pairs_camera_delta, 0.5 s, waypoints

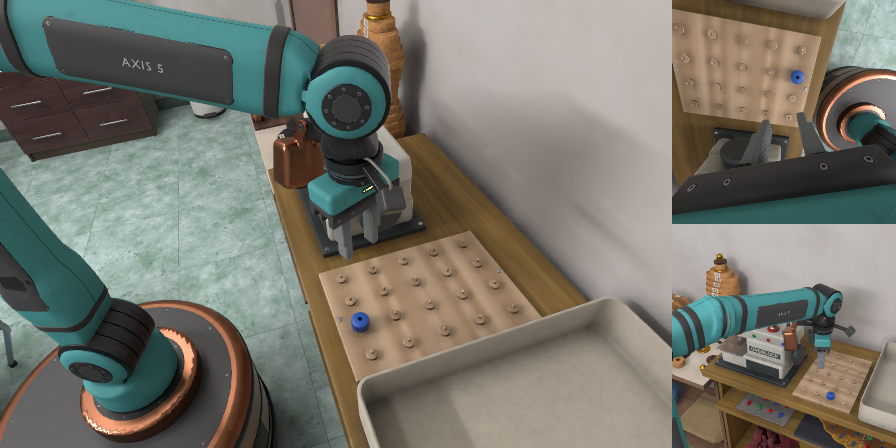R 32 24 555, 8 73 68, -78 47 -42, 36. Camera 530, -8 -73 -67

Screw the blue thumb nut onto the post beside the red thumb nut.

position x=+3 y=+107 z=+25 rotation rx=-1.2 ry=-10.1 rz=-9.1
